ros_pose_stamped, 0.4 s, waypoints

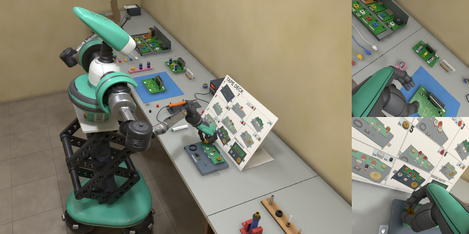R 440 -382 45, -1 1 -100, 92 -39 -1, 8, tips 20 34 123, 23 53 124, 7 62 124, -10 41 57, -21 41 51. L 364 425 199, 33 -72 -61, -53 -67 51, 32, tips 15 -24 124, 24 -70 125, 6 -70 125, -10 -40 66, -21 -39 60. Base. Camera -211 -1427 1096, 34 73 -60, 91 -41 2
right_pose: {position: {x: 0.4397, y: -0.3816, z: 0.0449}, orientation: {x: -0.835, y: -0.550, z: 0.000, w: 0.007}}
right_gripper: {position: 0.0084}
right_thumb: {thumb_x: 0.0203, thumb_y: 0.0343, thumb_z: 0.1235}
right_index: {index_x: 0.0234, index_y: 0.0534, index_z: 0.1237}
right_middle: {middle_x: 0.0066, middle_y: 0.0621, middle_z: 0.1242}
right_ring: {ring_x: -0.0096, ring_y: 0.0409, ring_z: 0.0571}
right_little: {little_x: -0.0212, little_y: 0.0408, little_z: 0.0515}
left_pose: {position: {x: 0.3642, y: 0.4253, z: 0.1987}, orientation: {x: 0.875, y: -0.195, z: 0.267, w: 0.353}}
left_gripper: {position: 0.0318}
left_thumb: {thumb_x: 0.0146, thumb_y: -0.0236, thumb_z: 0.1240}
left_index: {index_x: 0.0238, index_y: -0.0704, index_z: 0.1254}
left_middle: {middle_x: 0.0062, middle_y: -0.0704, middle_z: 0.1254}
left_ring: {ring_x: -0.0099, ring_y: -0.0402, ring_z: 0.0662}
left_little: {little_x: -0.0211, little_y: -0.0393, little_z: 0.0596}
base: {forward: 0.0000, left: 0.0000, turn_left: 0.000}

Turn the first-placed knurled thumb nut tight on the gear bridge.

right_pose: {position: {x: 0.4386, y: -0.3888, z: 0.0445}, orientation: {x: -0.993, y: -0.117, z: 0.004, w: 0.004}}
right_gripper: {position: 0.0006}
right_thumb: {thumb_x: 0.0153, thumb_y: 0.0443, thumb_z: 0.1205}
right_index: {index_x: 0.0225, index_y: 0.0497, index_z: 0.1223}
right_middle: {middle_x: 0.0057, middle_y: 0.0551, middle_z: 0.1222}
right_ring: {ring_x: -0.0103, ring_y: 0.0435, ring_z: 0.0555}
right_little: {little_x: -0.0221, little_y: 0.0417, little_z: 0.0507}
left_pose: {position: {x: 0.3641, y: 0.4245, z: 0.1991}, orientation: {x: 0.875, y: -0.195, z: 0.267, w: 0.353}}
left_gripper: {position: 0.0315}
left_thumb: {thumb_x: 0.0148, thumb_y: -0.0230, thumb_z: 0.1239}
left_index: {index_x: 0.0238, index_y: -0.0707, index_z: 0.1254}
left_middle: {middle_x: 0.0062, middle_y: -0.0696, middle_z: 0.1254}
left_ring: {ring_x: -0.0099, ring_y: -0.0403, ring_z: 0.0656}
left_little: {little_x: -0.0215, little_y: -0.0392, little_z: 0.0591}
base: {forward: 0.0002, left: -0.0003, turn_left: 0.000}
